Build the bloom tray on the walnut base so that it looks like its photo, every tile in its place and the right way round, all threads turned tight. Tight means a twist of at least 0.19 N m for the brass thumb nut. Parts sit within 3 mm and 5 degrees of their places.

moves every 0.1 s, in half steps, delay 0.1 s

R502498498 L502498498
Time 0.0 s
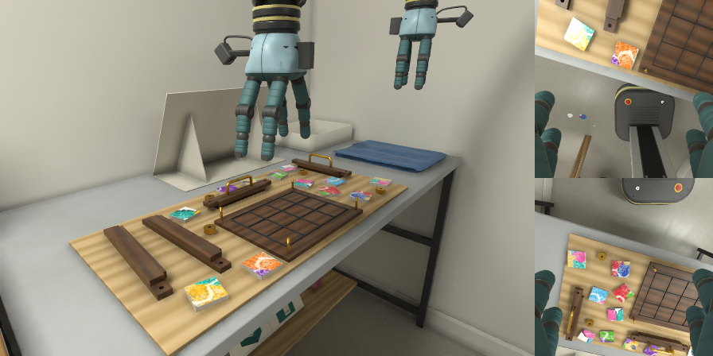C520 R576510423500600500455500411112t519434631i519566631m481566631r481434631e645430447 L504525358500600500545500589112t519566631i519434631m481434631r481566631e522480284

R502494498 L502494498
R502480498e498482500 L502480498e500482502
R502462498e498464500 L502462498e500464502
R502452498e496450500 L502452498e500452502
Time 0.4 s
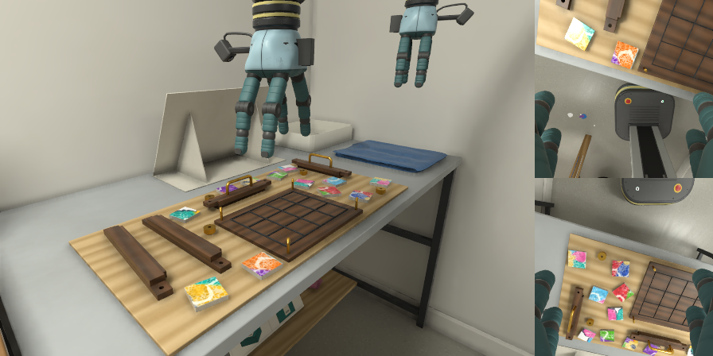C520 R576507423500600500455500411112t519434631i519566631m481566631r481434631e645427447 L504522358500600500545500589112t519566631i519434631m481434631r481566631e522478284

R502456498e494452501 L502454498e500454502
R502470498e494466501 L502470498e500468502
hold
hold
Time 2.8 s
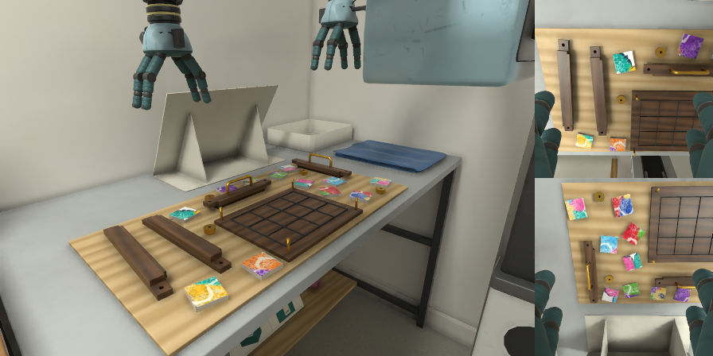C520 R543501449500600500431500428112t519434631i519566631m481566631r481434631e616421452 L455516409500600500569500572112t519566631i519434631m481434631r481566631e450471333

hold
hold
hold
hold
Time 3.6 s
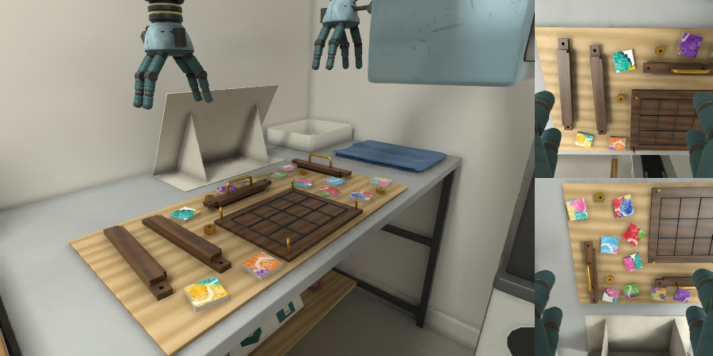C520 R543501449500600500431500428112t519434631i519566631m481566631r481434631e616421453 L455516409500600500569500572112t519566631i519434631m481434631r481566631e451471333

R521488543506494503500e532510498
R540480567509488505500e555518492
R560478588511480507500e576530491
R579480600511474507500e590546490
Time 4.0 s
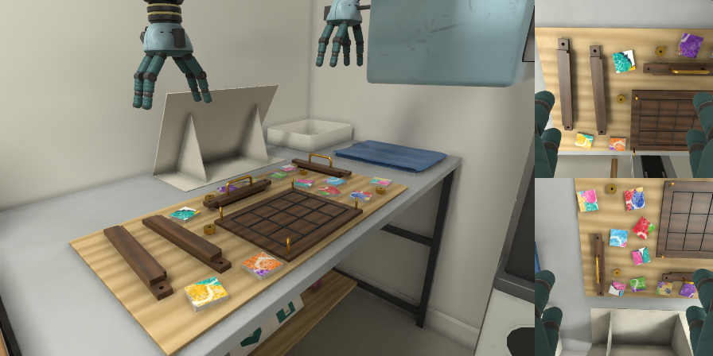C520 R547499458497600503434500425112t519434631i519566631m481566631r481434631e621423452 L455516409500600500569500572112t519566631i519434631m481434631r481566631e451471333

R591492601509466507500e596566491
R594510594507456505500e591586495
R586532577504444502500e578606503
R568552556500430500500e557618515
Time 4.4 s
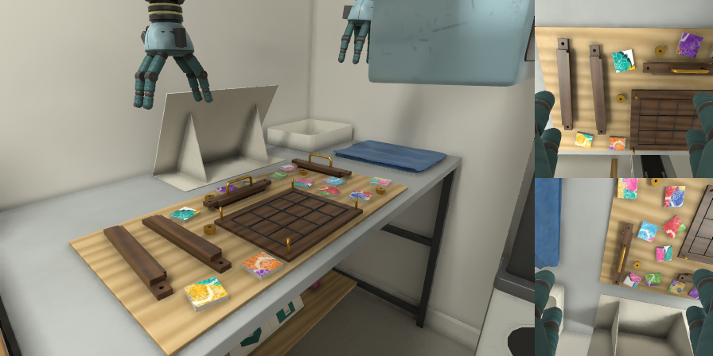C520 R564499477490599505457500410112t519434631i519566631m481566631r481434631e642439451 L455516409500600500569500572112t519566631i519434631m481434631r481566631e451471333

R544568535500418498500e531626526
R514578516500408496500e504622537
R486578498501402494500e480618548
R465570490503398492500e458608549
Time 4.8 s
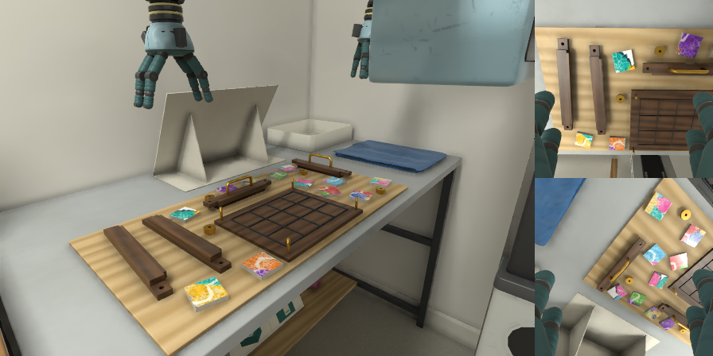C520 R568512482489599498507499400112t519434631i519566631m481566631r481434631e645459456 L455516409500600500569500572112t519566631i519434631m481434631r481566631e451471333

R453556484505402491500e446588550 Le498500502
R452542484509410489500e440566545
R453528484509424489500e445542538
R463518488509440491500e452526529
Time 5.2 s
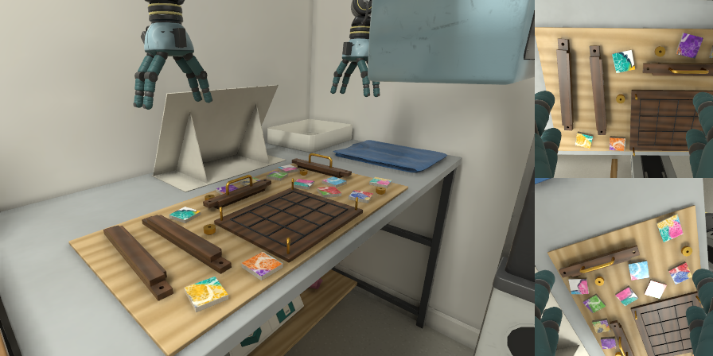C520 R560520480497600497559500419112t519434631i519566631m481566631r481434631e636472463 L455516409500600500569500572112t519566631i519434631m481434631r481566631e451472333

R477508491507462493500e463514520
R489504495504480496500
hold
hold
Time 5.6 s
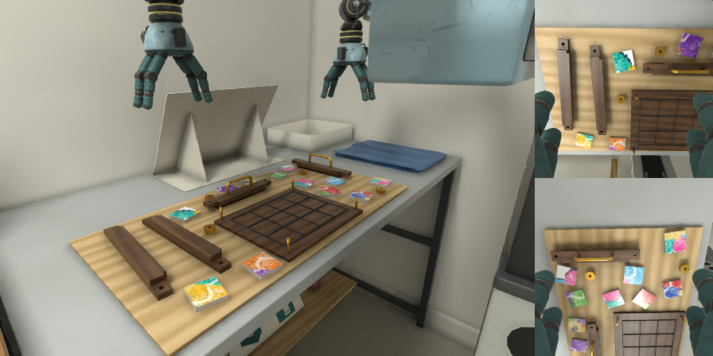C520 R557522479500600500572500431112t519434631i519566631m481566631r481434631e632474466 L455516409500600500569500572112t519566631i519434631m481434631r481566631e451472333

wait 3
R500496496
R503496494
hold
hold
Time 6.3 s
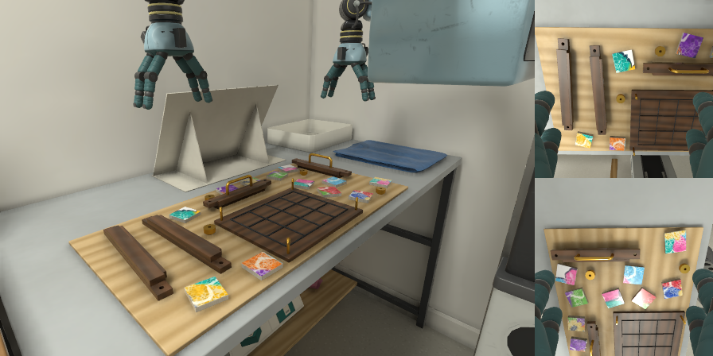C520 R557521479500600500572500431112t519434631i519566631m481566631r481434631e632473466 L455516409500600500569500572112t519566631i519434631m481434631r481566631e451472333

hold
R483492494502496500500 L494502481500490500500
R461484491502488502500 L488506462500478500500
R427468485505476505500 L481508435500456500500
R398458478507462507500 L478508413500434500500
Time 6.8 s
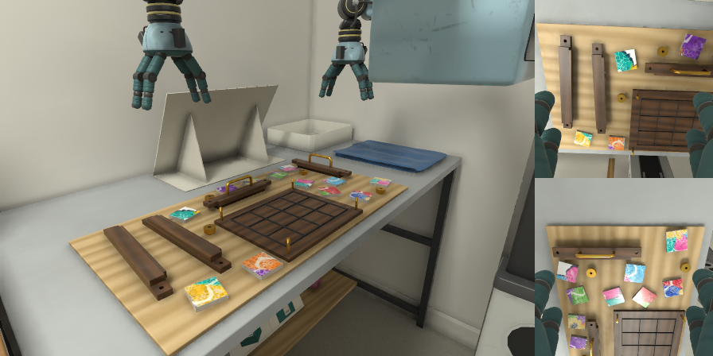C520 R553520478499600501575501434112t519434631i519566631m481566631r481434631e627476468 L454517405500600500563500578112t519566631i519434631m481434631r481566631e450472328

R372446473511446507500 L476510398500410500500
R356442471515432508500 L474510392500394498500
R348438474519420508500e357494519 L475510390500386498500
R345440482523412509500e362468510 L474510392498386500500
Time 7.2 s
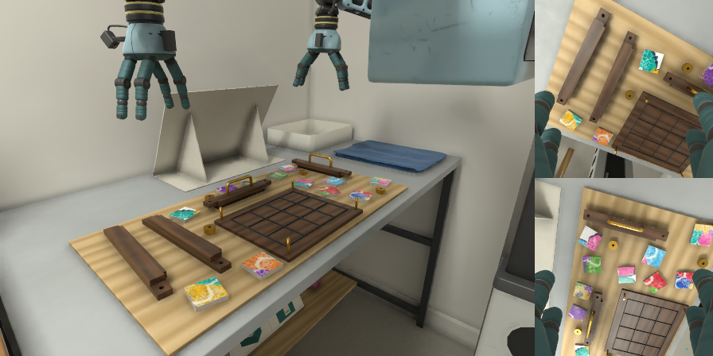C520 R534512475495600505590506457112t519434631i519566631m481566631r481434631e610479472 L450518391500600501523500597112t519566631i519434631m481434631r481566631e450473314

R345446502527408509500e371458499 L476510394498390500500
R346454524529408507500 L479510401498400500500
R351464551532410506500 L480508409498414500500
R359476572534414504500 L484506418498430500500
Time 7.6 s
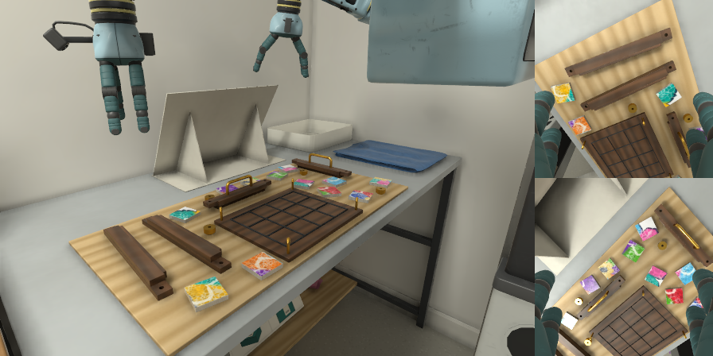C520 R506503474486598513599512511112t519434631i519566631m481566631r481434631e587473473 L446520373500600501458499591112t519566631i519434631m481434631r481566631e454472296

R373486590532424502500 L487504436500452498500
R388494598530434502500 L493504453500470498500
R407496592526448503500 L497502473498484500500
R426498580522462503500 L499500488498494500500
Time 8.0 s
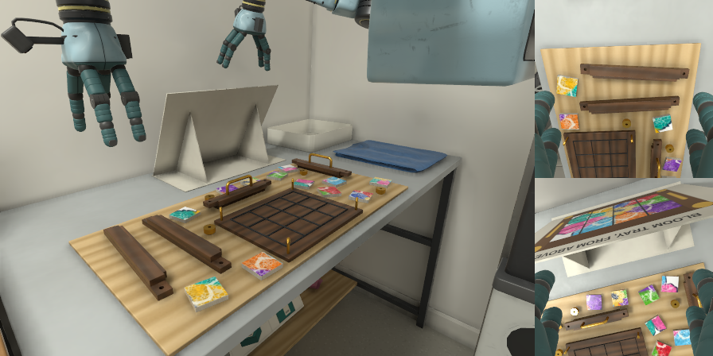C520 R482500488479595521582506557112t519434631i519566631m481566631r481434631e568467466 L443521360500600501430499571112t519566631i519434631m481434631r481566631e459470285

R447498560516476504500 L502498498
R465500542512486503500
R483500524508492503500
hold
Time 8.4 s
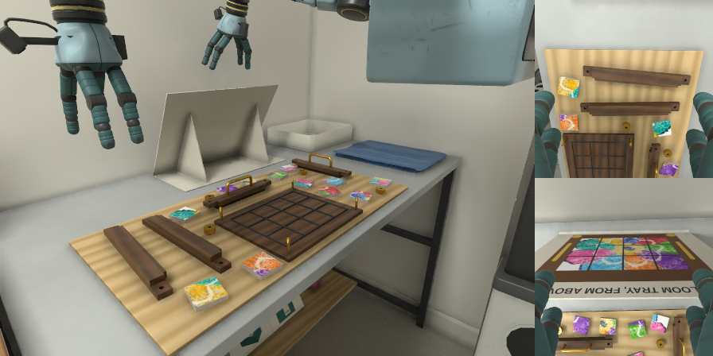C520 R470499499474593524570501571112t519434631i519566631m481566631r481434631e555463458 L443522359500600500428500569112t519566631i519434631m481434631r481566631e459470284

hold
hold
hold
hold
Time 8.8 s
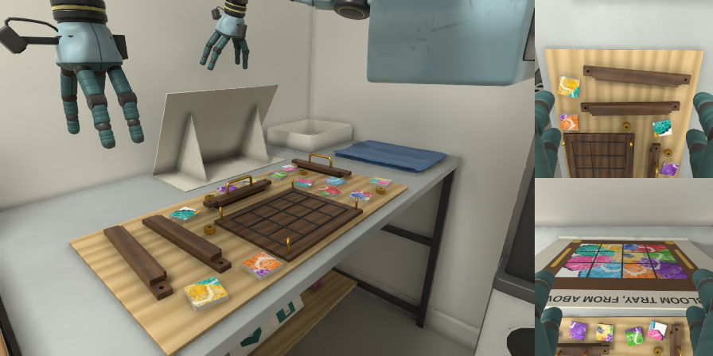C520 R469499501473593526569500573112t519434631i519566631m481566631r481434631e554463457 L443522359500600500428500569112t519566631i519434631m481434631r481566631e459470284

hold
R506498501 L504498498
R508500501
hold
R508500499
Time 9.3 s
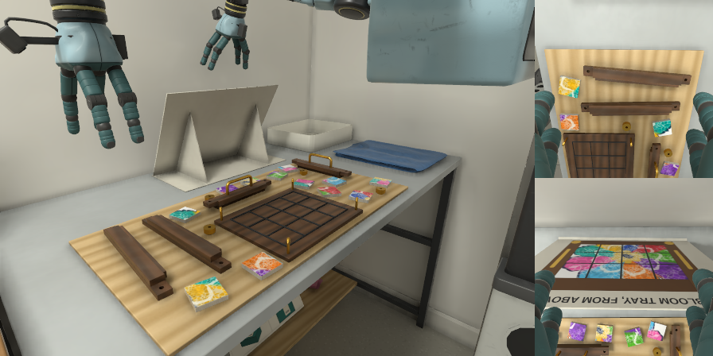C520 R470500501473593526569500572112t519434631i519566631m481566631r481434631e554463457 L443521359500600500428500569112t519566631i519434631m481434631r481566631e459470284

hold
hold
hold
R515500490498500500500t500511500i500489500m500490500r500510500
R527502479496500498500t500512500i500488500m500488500r500512500
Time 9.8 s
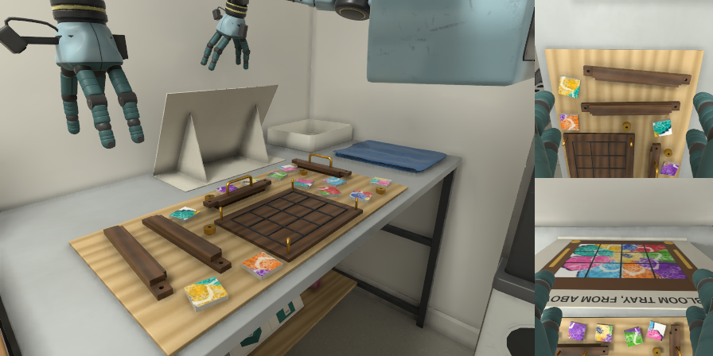C520 R470500501473593526569500573112t519434631i519566631m481566631r481434631e555463458 L443522359500600500428500569112t519566631i519434631m481434631r481566631e459470284

R547504461491500493500t500511500i500489500m500489500r500511500
R561506447487500488500t500511499i500490499m500490499r500510499
R579508429480500482500t500511500i500489500m500489500r500511500
R590512416477500475500t500511500i500489500m500489500r500511500
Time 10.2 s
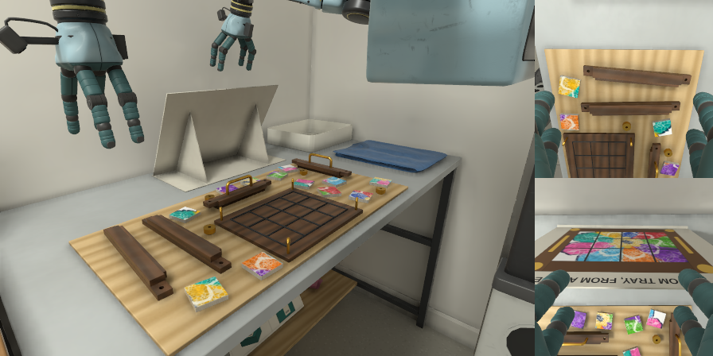C520 R477500494477595522569500573084t519451631i519551631m481551631r481449631e564466464 L443521359500600500428500569112t519566631i519434631m481434631r481566631e459470284

R598514407471500470500t500510500i500488500m500488500r500512500
R600514405471500470500t500505500i500496500m500496500r500504500
R595512411475500473500t500504500i500496500m500496500r500504500e548504522
R590516420480498478500i500498500e552492520
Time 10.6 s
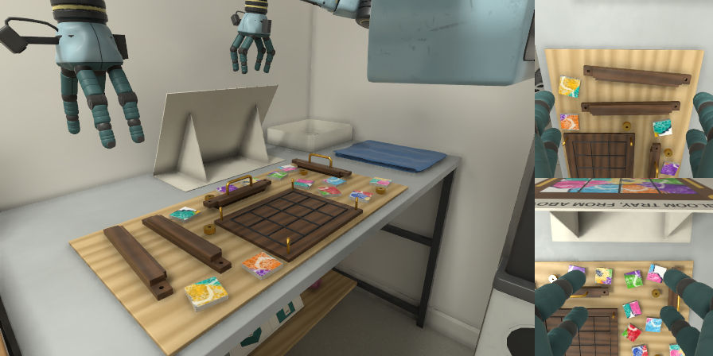C520 R492503480490599509569500572063t519461631i519540631m481541631r481459631e571468468 L443521359500600500428500569112t519566631i519434631m481434631r481566631e459470284

R588546440486482484500t500505499i500492499m500492499r500508499e564500522
R587580460491462491500t500501500i500498500m500498500r500502500
R592610475495438495500t500505499i500493499m500493499r500507499
R593624481496420498500t500498500i500501500m500501500r500499500
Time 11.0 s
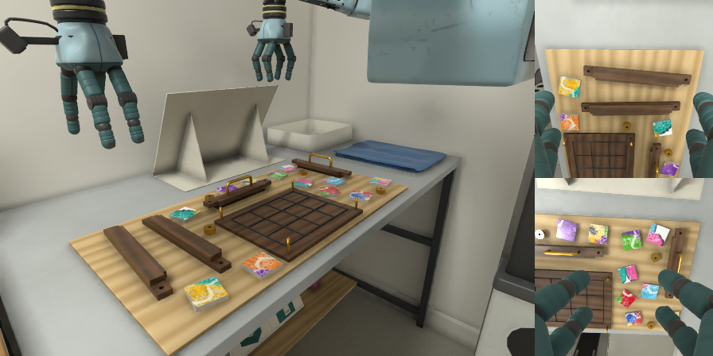C520 R509512468499600501558499581056t519464631i519536631m481536631r481464631e587471473 L443522359500600500428500569112t519566631i519434631m481434631r481566631e459470284

R597630479496406498500
R597630479498398498500
R597630477498394500500
R595628477498396500500
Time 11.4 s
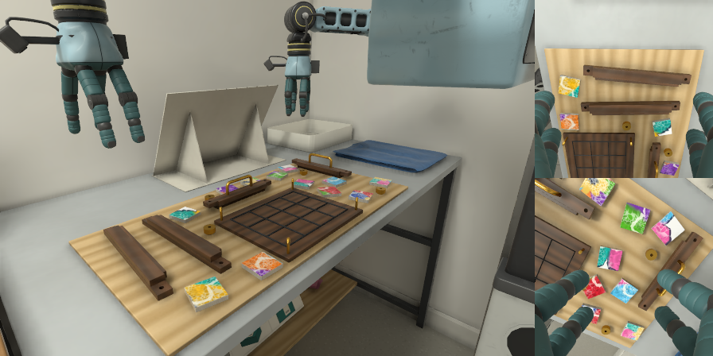C520 R523532465500600500514500599057t519463631i519536631m481536631r481464631e599477473 L443521359500600500428500569112t519566631i519434631m481434631r481566631e459470284

R591622479498406500500
R585612482500418500500
R572596484500436500500
R560578487500452500500
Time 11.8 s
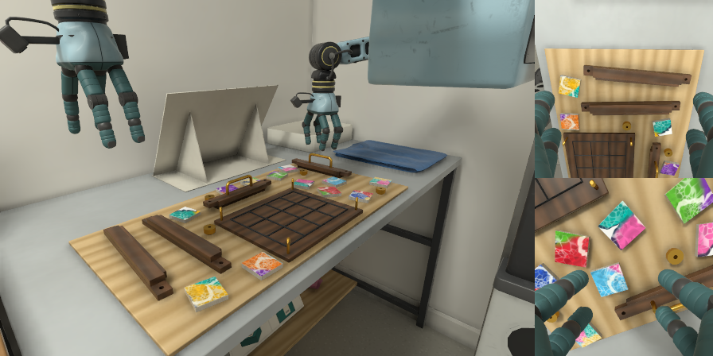C520 R540556462500600500452500588058t519463631i519537631m481537631r481463631e615483471 L443521359500600500428500569112t519566631i519434631m481434631r481566631e459470284

R546558489500470500500
R531540492500482500500
R519522496
R508508497500496500500
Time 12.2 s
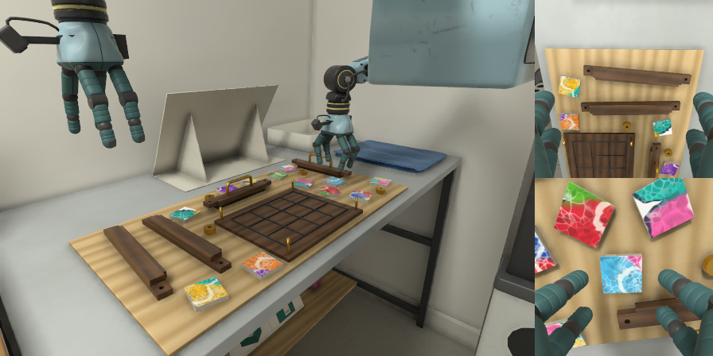C520 R548567460500600500437500577058t519463631i519537631m481537631r481463631e619484469 L443521359500600500428500569112t519566631i519434631m481434631r481566631e459470284

hold
hold
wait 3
R498498500
hold
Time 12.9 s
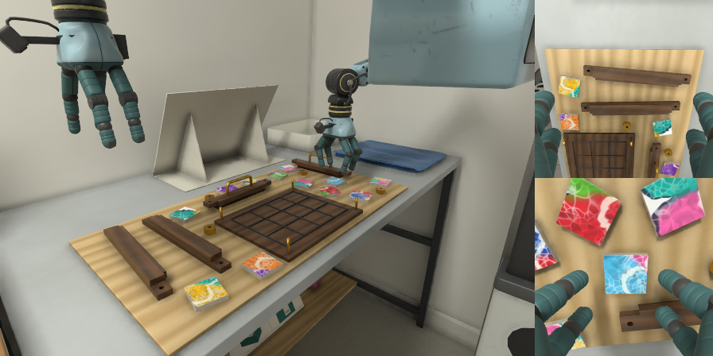C520 R548567460500600500436500577058t519463631i519537631m481537631r481463631e619484469 L443521359500600500428500569112t519566631i519434631m481434631r481566631e459470284

hold
hold
hold
R502514498
R500528500
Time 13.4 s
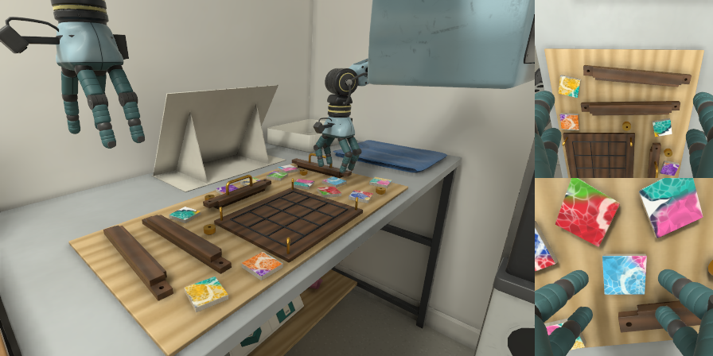C520 R548567460500600500436500577058t519463631i519537631m481537631r481463631e619485469 L443521359500600500428500569112t519566631i519434631m481434631r481566631e459470284

R500542500
R500548500
R502546498
R502536498t500505500i500495500m500495500r500505500
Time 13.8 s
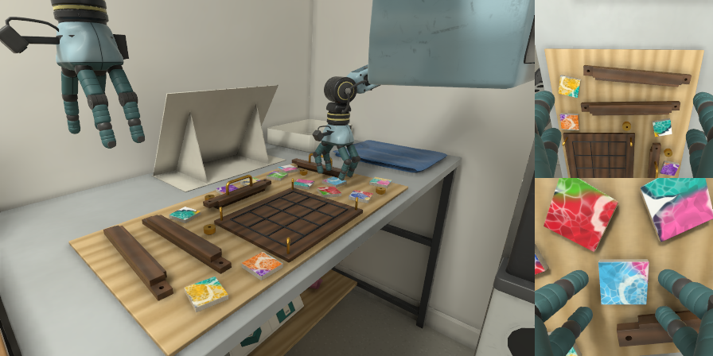C520 R548573460500600500436500577058t519463631i519537631m481537631r481463631e617487469 L443521359500600500428500569112t519566631i519434631m481434631r481566631e459470284

R502522498
R502512498t500505500i500495500m500495500r500505500
Rt500505500i500495500m500495500r500505500
Rt500505500i500495500m500495500r500505500
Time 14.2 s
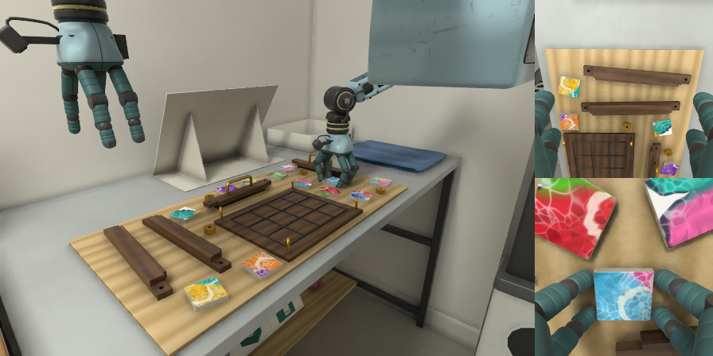C520 R548578460500600500436500577049t519467631i519533631m481533631r481467631e616489469 L443521359500600500428500569112t519566631i519434631m481434631r481566631e459470284

Rt500500501i500499500m500499500r500502500
Rt500504500i500491499m500492499r500508499
Rt500509498i500483497m500484497r500516497
R502500500t500514497i500478495m500479495r500520495
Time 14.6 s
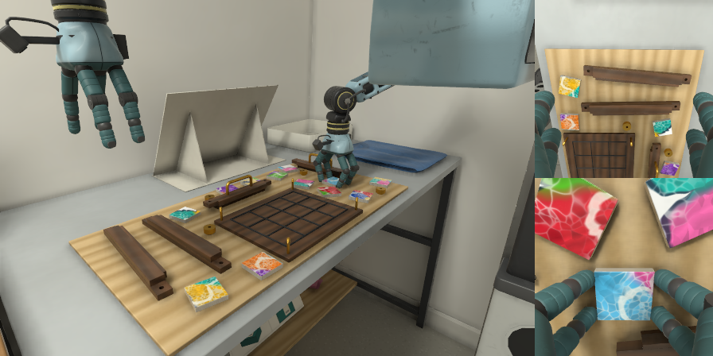C520 R548578460500600500436500577047t519469631i519532631m481532631r481469631e616489469 L443521359500600500428500569112t519566631i519434631m481434631r481566631e459470284

R500482498i500480495
R495462493500508500500
R475448475500540500500t500512497i500480495
R455450452500578500500
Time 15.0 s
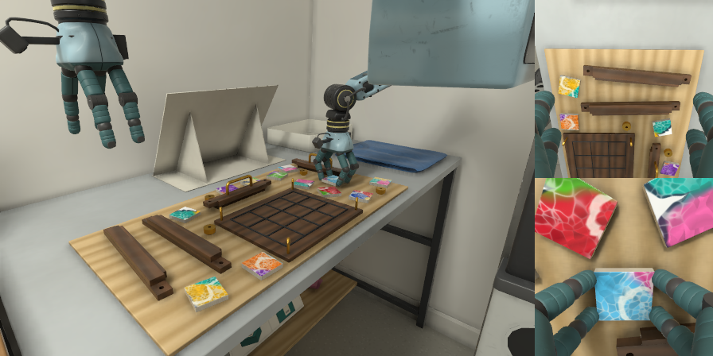C520 R547574459500600500438500578045t519470631i519531631m481531631r481470631e616488469 L443521359500600500428500569112t519566631i519434631m481434631r481566631e459470284

R443464439498608500500
R441480439500624500500
R442490443500630500500
R448496446500632500500
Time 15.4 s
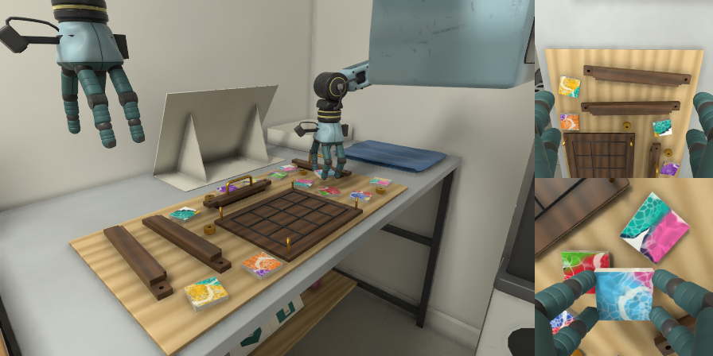C520 R539569451500600500487500599044t519470631i519531631m481531631r481470631e609491469 L443521359500600500428500569112t519566631i519434631m481434631r481566631e459470284

R452496448500634500500
R453496450500634500500 L504498498
R451494452500634502500
R452496450500632502500
